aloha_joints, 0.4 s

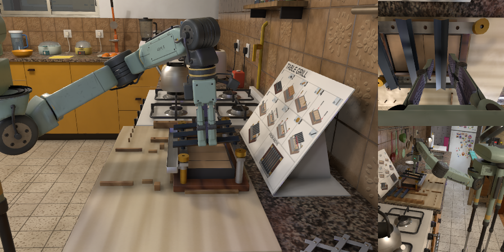R joints -29 110 71 91 -107 -105 126, 713 -175 118, 9 -2 -100, -22 -98 0, 33. Torso joints 579. Base. Camera 481 -860 401, 25 91 -34, 97 -26 1
[-0.506, 1.913, 1.238, 1.583, -1.860, -1.827, 2.193, 0.27, 0.579, 0.000, 0.000, 0.000]

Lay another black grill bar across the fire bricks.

[-0.593, 1.978, 1.221, 1.523, -1.902, -1.871, 2.013, 0.27, 0.579, 0.000, 0.000, 0.000]
